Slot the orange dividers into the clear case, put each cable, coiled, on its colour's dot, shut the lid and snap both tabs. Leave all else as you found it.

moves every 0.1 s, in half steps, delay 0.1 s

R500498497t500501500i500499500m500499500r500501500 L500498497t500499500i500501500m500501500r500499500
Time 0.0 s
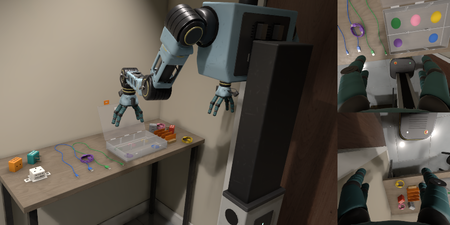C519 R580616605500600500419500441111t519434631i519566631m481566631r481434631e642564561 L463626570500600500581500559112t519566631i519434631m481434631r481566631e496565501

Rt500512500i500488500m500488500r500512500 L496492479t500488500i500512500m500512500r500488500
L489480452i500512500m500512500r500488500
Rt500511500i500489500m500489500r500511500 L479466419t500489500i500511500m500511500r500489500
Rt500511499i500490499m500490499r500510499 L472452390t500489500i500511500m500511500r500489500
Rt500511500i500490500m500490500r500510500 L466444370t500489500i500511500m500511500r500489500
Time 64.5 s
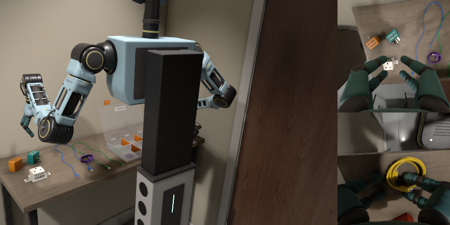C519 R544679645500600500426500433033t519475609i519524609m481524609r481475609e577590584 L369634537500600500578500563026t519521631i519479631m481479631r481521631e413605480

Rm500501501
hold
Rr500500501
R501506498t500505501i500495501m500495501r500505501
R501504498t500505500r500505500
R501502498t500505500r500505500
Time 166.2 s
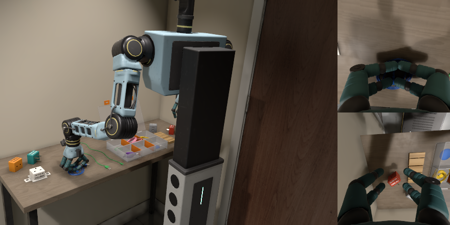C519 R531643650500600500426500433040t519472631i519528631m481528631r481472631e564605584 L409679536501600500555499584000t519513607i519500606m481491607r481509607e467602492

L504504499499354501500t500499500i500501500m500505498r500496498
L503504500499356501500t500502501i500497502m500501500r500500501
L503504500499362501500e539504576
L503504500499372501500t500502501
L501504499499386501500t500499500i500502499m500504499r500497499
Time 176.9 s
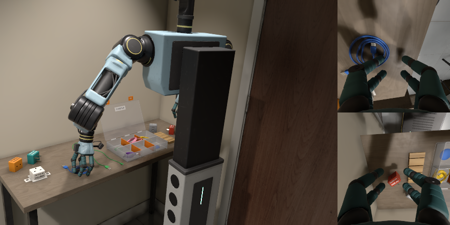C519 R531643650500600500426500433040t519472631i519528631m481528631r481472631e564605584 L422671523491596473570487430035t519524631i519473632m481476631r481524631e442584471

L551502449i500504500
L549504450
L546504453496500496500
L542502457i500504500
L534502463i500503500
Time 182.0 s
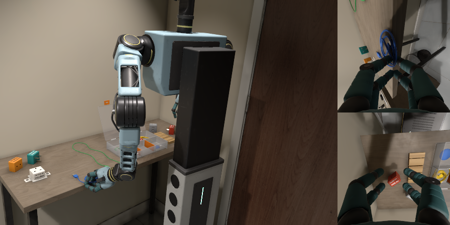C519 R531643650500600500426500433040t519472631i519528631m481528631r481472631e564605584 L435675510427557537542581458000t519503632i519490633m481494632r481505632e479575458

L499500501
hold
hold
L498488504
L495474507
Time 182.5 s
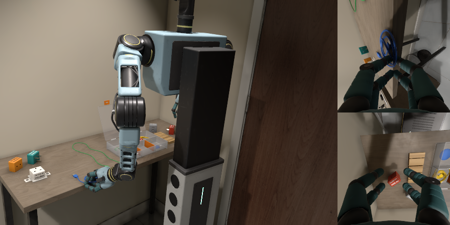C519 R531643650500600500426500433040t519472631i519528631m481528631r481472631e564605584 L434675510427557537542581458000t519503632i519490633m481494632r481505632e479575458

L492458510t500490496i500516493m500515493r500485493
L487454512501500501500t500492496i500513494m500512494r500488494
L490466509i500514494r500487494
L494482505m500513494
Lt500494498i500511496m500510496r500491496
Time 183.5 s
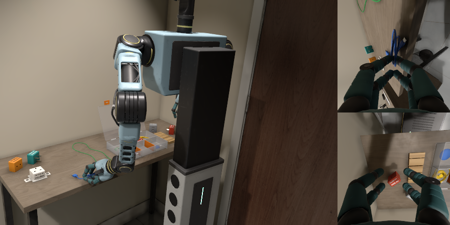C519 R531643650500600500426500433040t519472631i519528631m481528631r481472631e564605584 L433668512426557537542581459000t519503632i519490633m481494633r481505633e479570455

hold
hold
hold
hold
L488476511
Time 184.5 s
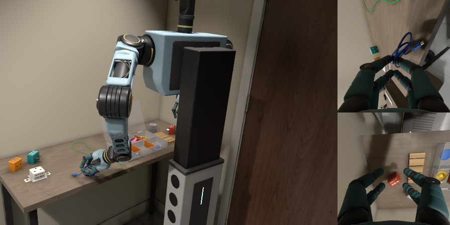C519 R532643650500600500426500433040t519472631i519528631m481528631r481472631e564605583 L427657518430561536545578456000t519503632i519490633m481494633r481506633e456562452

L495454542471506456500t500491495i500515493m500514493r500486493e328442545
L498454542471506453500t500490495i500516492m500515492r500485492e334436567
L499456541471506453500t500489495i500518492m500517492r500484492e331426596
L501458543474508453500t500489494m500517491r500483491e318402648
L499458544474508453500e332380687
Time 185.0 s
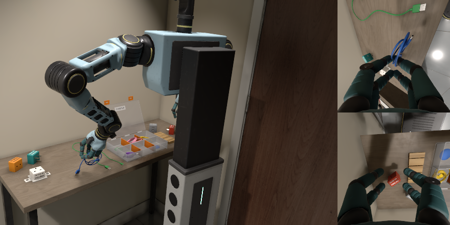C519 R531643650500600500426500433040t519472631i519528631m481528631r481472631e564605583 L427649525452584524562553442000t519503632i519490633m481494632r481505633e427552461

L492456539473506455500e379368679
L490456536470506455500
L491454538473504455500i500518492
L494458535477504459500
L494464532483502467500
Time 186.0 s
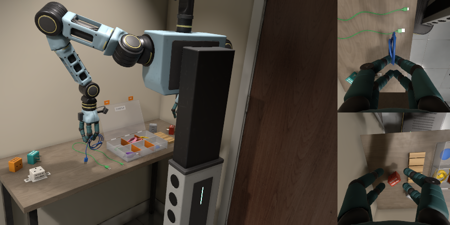C519 R531643651500600500426500433040t519472631i519528631m481528631r481472631e564605583 L426636537500600499570500429000t519503632i519491633m481494632r481505632e403514510

Lt500493497
L501498501
hold
hold
hold
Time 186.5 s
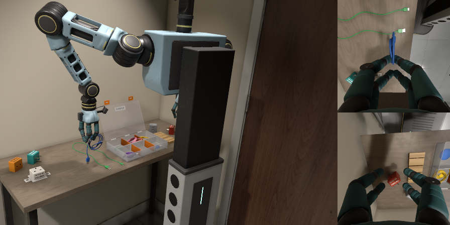C519 R531643650500600500426500433040t519472631i519528631m481528631r481472631e564605583 L426636537500600500570500429000t519503632i519490633m481494633r481506633e403514510

hold
hold
Le499506487
Le498524450
Le500544414
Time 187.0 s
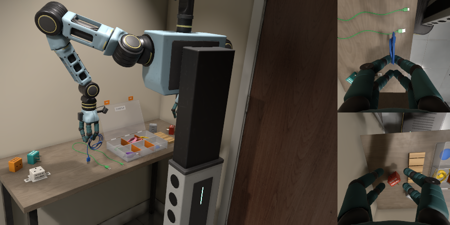C519 R531643650500600500426500433040t519472631i519528631m481528631r481472631e564605583 L426636537500600500570500429000t519503632i519490633m481494633r481506633e403515507

Le506562390
Le514574385
Le522578394
Le526572412
Le526560431
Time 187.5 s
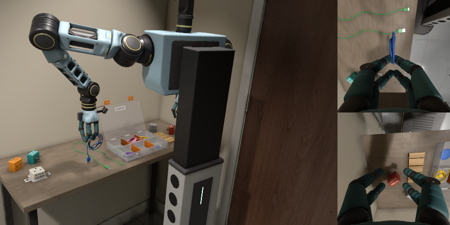C519 R531643650500600500426500433040t519472631i519528631m481528631r481472631e564605583 L426636537500600500571500429000t519503632i519490633m481494633r481506633e405526489

Le524546452
Re500502500 Le517536465
hold
Re499502501 Le509520483
hold
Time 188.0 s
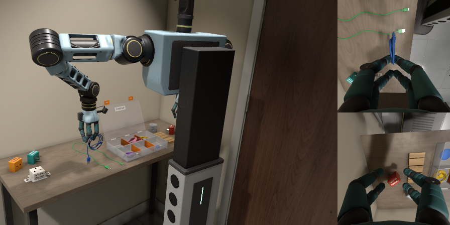C519 R531643650500600500426500433040t519472631i519528631m481528631r481472631e564605583 L426636537500600500570500429000t519503632i519490633m481494633r481506633e410536478

Le511514488
hold
hold
Re500500500 Le505510493
hold
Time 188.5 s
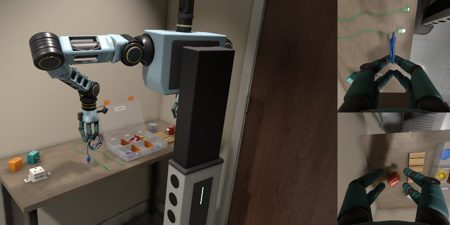C519 R531643650500600500426500433040t519472631i519528631m481528631r481472631e564605583 L426636537500600500570500429000t519503632i519490633m481494633r481506633e411538477

L501494507500506500500
L503488519500518500500
L503478533500532500500
L502470547500544500500
L503466554500552500500
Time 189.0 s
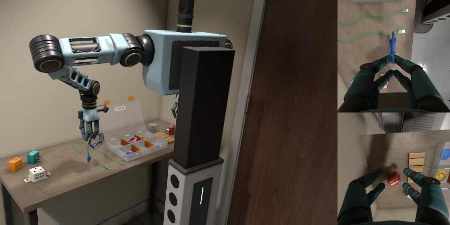C519 R531643650500600500426500433040t519472631i519528631m481528631r481472631e564605583 L426634540500600500562500422000t519503632i519490633m481494633r481506633e410540478

L501464558500556500500
L504464561500558500500
L505464563500558500500
L518468565500556500500e481536550
L535472571500554500500t500493497i500512495m500511495r500489495
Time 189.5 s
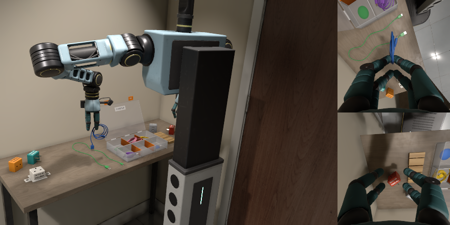C519 R531643650500600500426500433040t519472631i519528631m481528631r481472631e564605583 L426627553500600500526500403000t519503632i519490633m481494633r481506633e407547485

L558480579501552501500r500490495
L582486585500550500500
L599492588501546499500
L607496589501544499500
L612498588503542500500
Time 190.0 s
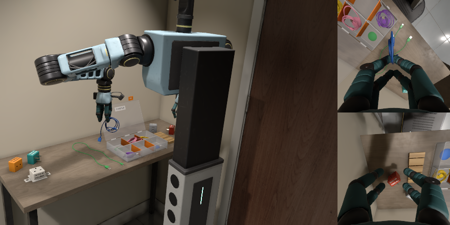C519 R531643650500600500426500433040t519472631i519528631m481528631r481472631e564605583 L440624570500600500489500401000t519503632i519490633m481494633r481506633e405561506

L613500586501540501500
L613500586501540501500t500492497i500513495m500512495r500488495
L612500588501540499500t500491496i500514494m500513494r500487494e550536638
L613500589501542499500t500490495i500516493m500514493r500486493
L612498588501542499500i500517492m500516492r500484492
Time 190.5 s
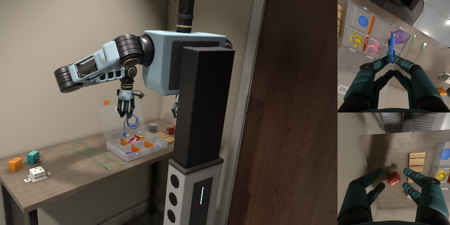C519 R531643650500600500426500433040t519472631i519528631m481528631r481472631e564605583 L461624587499600500463499407000t519503632i519490633m481494633r481506633e411571530

L613498586501542499500t500489494i500518491m500517491r500483491
L613498586501542499500i500519491
L605500580501538499500
L591500571503532500500r500483491
L567500550503524500500
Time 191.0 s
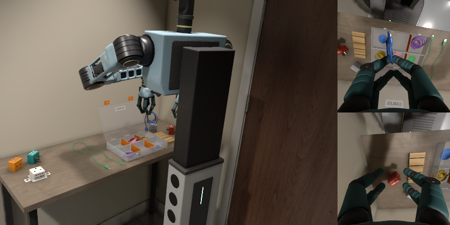C519 R532643651500600500426500433040t519472631i519528631m481528631r481472631e564605583 L486624607500600499436499424000t519503632i519490633m481495632r481505632e431573559

L535498527
L514498509503506497500
Lt500490495i500516492m500515492r500485492
Lt500493497i500512495m500511495r500489495
Li500511496m500510496r500490496
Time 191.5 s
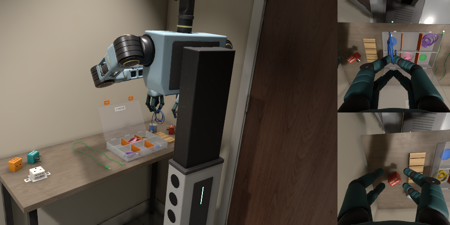C519 R532643650500600500426500433040t519472631i519528631m481528631r481472631e564605583 L492624612500600500429500429000t519503632i519490633m481494632r481505632e435572562

hold
hold
L499500496
L497500494
hold
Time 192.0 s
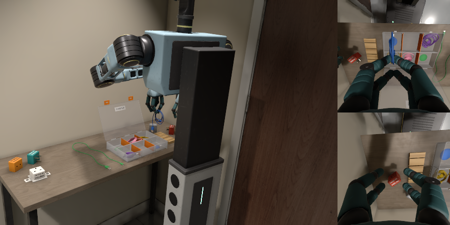C519 R532643651500600500426500433040t519472631i519528631m481528631r481472631e564605583 L492624612500600501429501429000t519503632i519490633m481494633r481506633e434573562

hold
hold
hold
L499524499499500501500
L497548500
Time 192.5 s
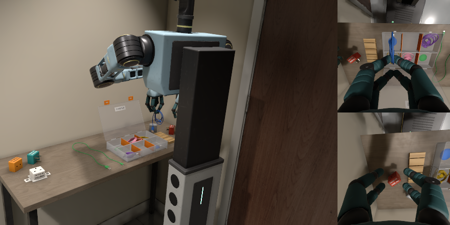C519 R532643651500600500426500433040t519472631i519528631m481528631r481472631e564605583 L492624612500600501429501429000t519503632i519490633m481494633r481506633e434573562

L494570500
L494576500i500512495m500511495r500489495
L494576497t500492496i500514494m500512494r500487494
L493572493t500491495i500515493m500514493r500486493
L489566485t500490495i500516493m500515493r500485493
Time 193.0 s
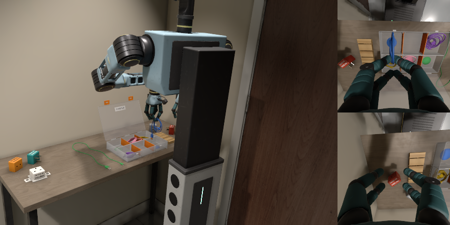C519 R532643651500600500426500433040t519472631i519528631m481528631r481472631e564605583 L491639612499600500430499429000t519503632i519490633m481494633r481506633e437578559

L483560481t500489495i500517492m500516492r500484492e492512483
L479552476t500488494i500518491m500517491r500482491
L476546473t500491496i500514494m500513494r500486494
L477544475t500493497i500511495m500510495r500490495
L483542478501500501500
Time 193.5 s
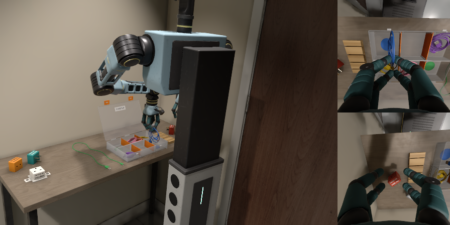C519 R532643651500600500426500433040t519472631i519528631m481528631r481472631e564605583 L487651609499600500429500429000t519503632i519490633m481494632r481506633e435580555

L489540485504500504500
L497534494508500506500
L508530503511500509500m500510496
L518524511512500511500
L527520518511500512500
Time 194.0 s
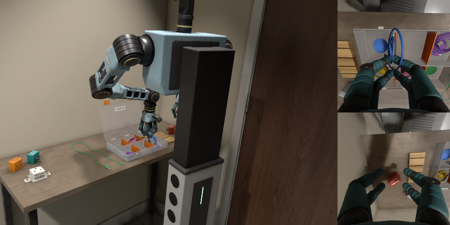C519 R531643650500600500426500433040t519472631i519528631m481528631r481472631e564605583 L486659607496600504430500429000t519503632i519490633m481494632r481506632e437583554

L533514524509500510500
L535510527508500509500
L537506526508500506500m500511495
L530500521t500501498i500505497m500503497r500497497
L522496515t500515500i500492499m500489499r500512499
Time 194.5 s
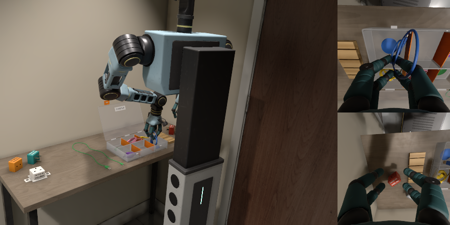C519 R532643651500600500426500433040t519472631i519528631m481528631r481472631e564605583 L493662613489599510430499429000t519503632i519490633m481494633r481506632e446584558

L511494509t500523500i500483499m500479499r500521499
Lt500522499i500481499m500479499r500521499
Lt500513499i500487499
L501498499i500494499
L507498505
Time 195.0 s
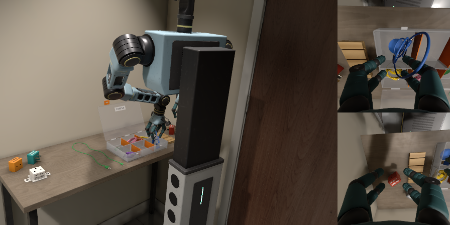C519 R532643651500600500426500433040t519472631i519528631m481528631r481472631e564605583 L495661615489599511430500429039t519528631i519473631m481473631r481527631e447584559

L514494512m500499500r500501500
L516488515496500496500
L514478512493502493500t500505500i500495500m500495500r500505500
L503470503491500490500
L493460493489500488500
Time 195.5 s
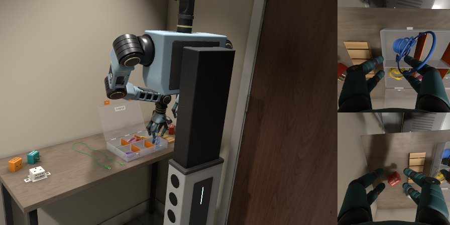C519 R532644651500600500426500433040t519472631i519528631m481528631r481472631e564605583 L498659617491599509429500429045t519531631i519470631m481470631r481530631e449583561

L484454485486500488500
L480450481486500488500
L482462484489500491500
hold
hold
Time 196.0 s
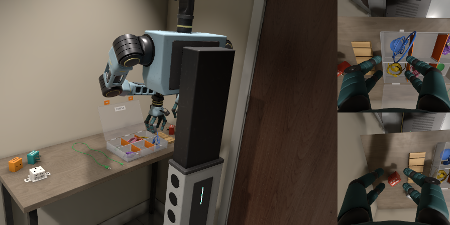C519 R531643651500600500426500433040t519472631i519528631m481528631r481472631e564605583 L495651615499600501429500429050t519533631i519467631m481467631r481533631e444581560

hold
hold
hold
hold
hold
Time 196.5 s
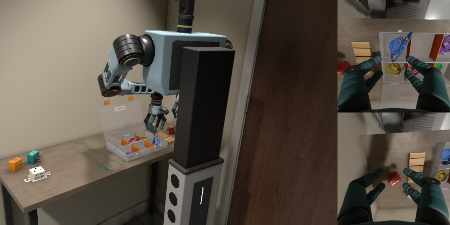C519 R532643651500600500426500433040t519472631i519528631m481528631r481472631e564605583 L495650614500600499429499429050t519533631i519467631m481467631r481533631e443581560

hold
hold
hold
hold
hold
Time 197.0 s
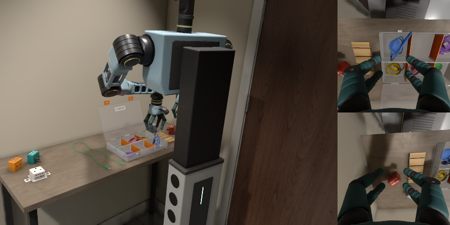C519 R532643651500600500426500433040t519472631i519528631m481528631r481472631e564605583 L495650614500600499429499429050t519533631i519467631m481467631r481533631e443581560

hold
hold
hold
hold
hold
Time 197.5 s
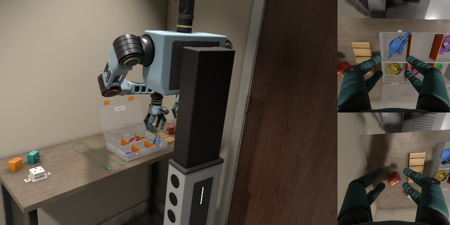C519 R532643651500600500426500433040t519472631i519528631m481528631r481472631e564605583 L495650614500600499429499429050t519533631i519467631m481467631r481533631e443581560

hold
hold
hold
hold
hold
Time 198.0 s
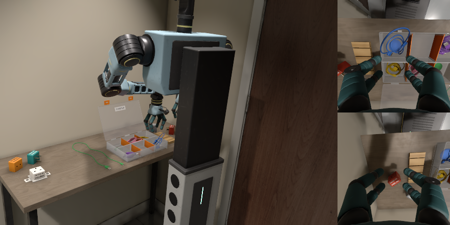C519 R532643651500600500426500433040t519472631i519528631m481528631r481472631e564605583 L495650614500600499429499429050t519533631i519467631m481467631r481533631e443581560

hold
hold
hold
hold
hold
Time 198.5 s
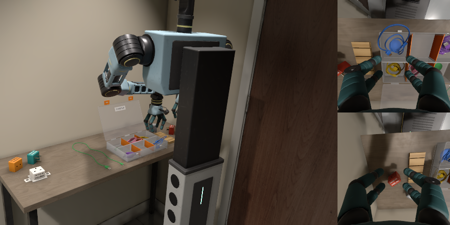C519 R532643651500600500426500433040t519472631i519528631m481528631r481472631e564605583 L495650614500600499429499429050t519533631i519467631m481467631r481533631e443581560

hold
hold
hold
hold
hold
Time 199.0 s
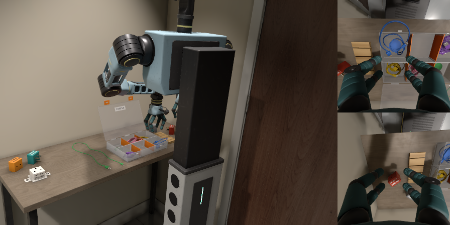C519 R532643651500600500426500433040t519472631i519528631m481528631r481472631e564605583 L495650614500600499429499429050t519533631i519467631m481467631r481533631e443581560

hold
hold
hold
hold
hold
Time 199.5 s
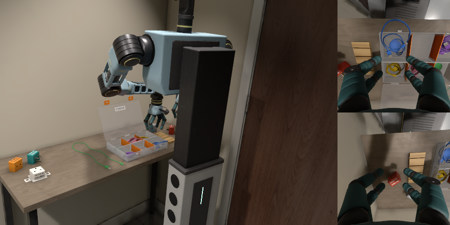C519 R532643651500600500426500433040t519472631i519528631m481528631r481472631e564605583 L495650614500600499429499429050t519533631i519467631m481467631r481533631e443581560

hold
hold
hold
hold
L505500493500488500500t500495500i500505500m500504500r500496500
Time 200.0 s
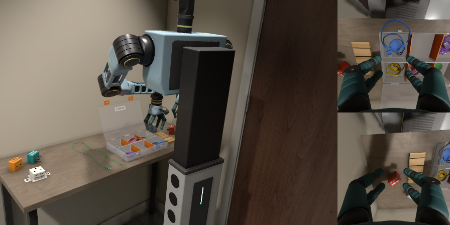C519 R532643651500600500426500433040t519472631i519528631m481528631r481472631e564605583 L495650614500600499429499429050t519533631i519467631m481467631r481533631e443581560

L508500488500474500500t500488500i500512500m500512500r500488500
L514500479500458500500t500488500e502510490
L517500477500446500500t500496500i500504500m500505500r500495500e503514489
L520502474500436500500t500496499i500506499m500506499r500494499
L521502473501432499500t500497500i500504500m500504500r500496500
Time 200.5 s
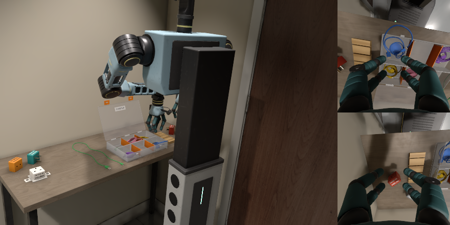C519 R532644651500600500426500433040t519472631i519528631m481528631r481472631e564605583 L497650611500600499449499414030t519523631i519477631m481477631r481523631e444583558

L521502470500432500500t500497499i500504499m500504499r500496499
L521502470501432501500t500494499i500508498m500508498r500492498
L523502471501432501500t500499500i500501500m500501500r500499500
L523502471500432500500t500497500i500505499m500505499r500495499
L523502471500432500500t500502501i500498501m500497501r500503501
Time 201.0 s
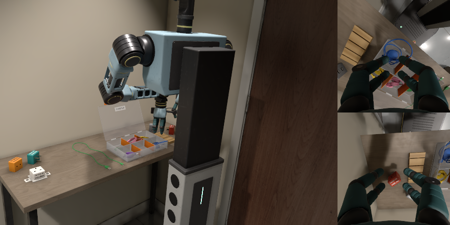C519 R532643651500600500426500433040t519472631i519528631m481528631r481472631e564605583 L502651606500600500496500400018t519517630i519483630m481483630r481517630e447589553

L521502470500432500500i500498501r500502501
L523500471500432500500e518520475
L520502471500432500500e518520475
L521502473501432501500m500499501e520520477
L520502474501436501500
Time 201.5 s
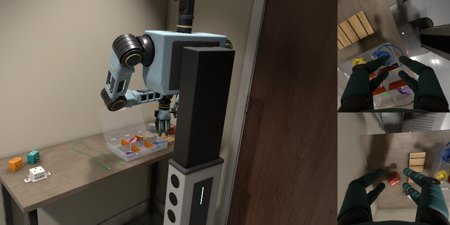C519 R532643651500600500426500433040t519472631i519528631m481528631r481472631e564605583 L506651601500600499539499408021t519519631i519482631m481481630r481518631e450593549

L517500477500446500500
L514500482500460500500
L508500488500476500500
L505500493
hold
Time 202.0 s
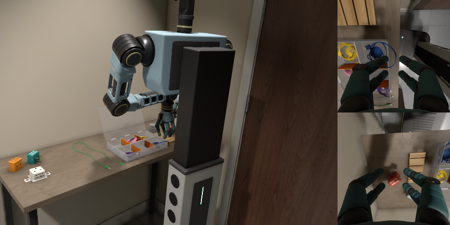C519 R532643651500600500426500433040t519472631i519528631m481528631r481472631e564605583 L509652597500600499570500429021t519519631i519482631m481480631r481518631e454597544

hold
hold
L500518497
L500534497501500499500
L500548497
L500548500
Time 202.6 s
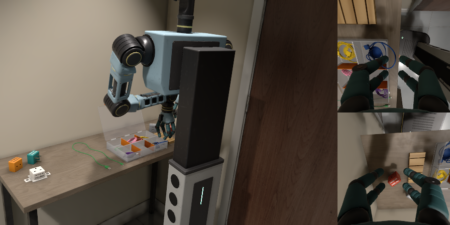C519 R532643651500600500426500433040t519472631i519528631m481528631r481472631e564605583 L509655597500600500571500429021t519519631i519482631m481480631r481518631e455597543

L500534500
hold
L500504497
Lt500495500i500504500m500505500r500496500
hold
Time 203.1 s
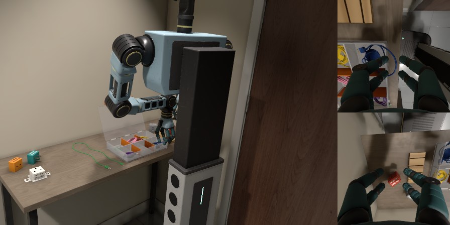C519 R532643651500600500426500433040t519472631i519528631m481528631r481472631e564605583 L509660597500600500571500429021t519519631i519482631m481481631r481518631e456598543

Lt500495500i500504500m500506500
Lt500495500i500504500m500506500r500496500
Lt500495500i500504500m500505500r500496500
Lt500495500i500504500m500506500
Lt500495500i500504500m500506500r500496500
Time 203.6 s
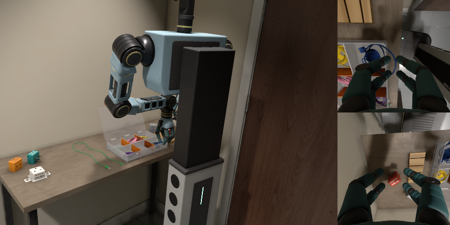C519 R532643651500600500426500433040t519472631i519528631m481528631r481472631e564605583 L509660597500600500571500429008t519511631i519487631m481488631r481513631e456598543

Lt500495500i500504500m500506499r500496500
Lt500495500i500504500m500506499r500496500
Lt500495500i500505500m500506500r500496500
Lt500494499r500495500
Lt500495499i500507499m500507499
